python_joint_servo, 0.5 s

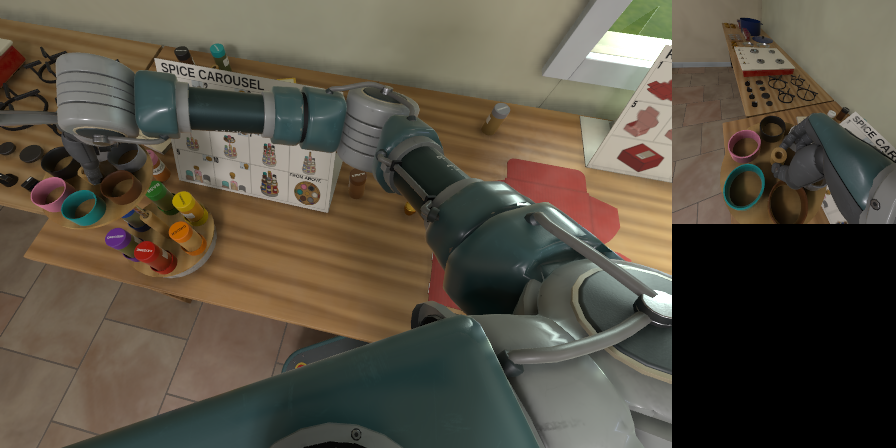R joints 65 2 -71 94 -140 71 -107, 496 273 317, -14 41 -90, 95 32 1, 10, tips 15 29 124, 16 63 125, 6 45 63, -10 43 56, -22 42 51. Torso joints 815. Base. Head -17 66. Camera 111 -18 733, 39 -12 -91, -30 -95 0
arm.servo_j([1.133, 0.033, -1.241, 1.634, -2.449, 1.236, -1.860])
arm.gripper.move(0.010)
arm.move_thumb(0.015, 0.029, 0.124)
arm.move_index(0.016, 0.063, 0.125)
arm.move_middle(0.006, 0.045, 0.063)
arm.move_ring(-0.010, 0.043, 0.056)
arm.move_little(-0.022, 0.042, 0.051)
torso.move(0.815)
base.move(0.000, 0.000, 0.000)
head.move(-0.302, 1.149)

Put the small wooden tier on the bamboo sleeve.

arm.servo_j([1.101, 0.042, -1.270, 1.621, -2.477, 1.193, -1.856])
arm.gripper.move(0.000)
arm.move_thumb(0.018, 0.046, 0.119)
arm.move_index(0.018, 0.048, 0.120)
arm.move_little(-0.021, 0.042, 0.051)
head.move(-0.299, 1.149)
